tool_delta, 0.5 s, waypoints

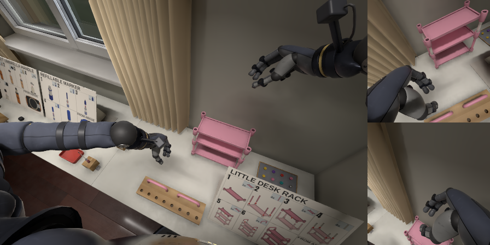R 190 279 350, -58 81 10, 18 0 98, 24, tips 15 27 124, 24 66 125, 6 66 125, -10 40 66, -21 39 59. L -77 586 269, 16 93 -32, -41 -23 -88, 23, tips 15 -28 125, 24 -66 126, 6 -66 126, -10 -40 66, -22 -39 60. Base. Camera 846, 0 80 60, 100 0 0

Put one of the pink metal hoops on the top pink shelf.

R500500500500500500501t500500500i500500500r500500500l500500499 L440525592483492495501t500500500i500500500m500500500r500500500l500500500 B500500500
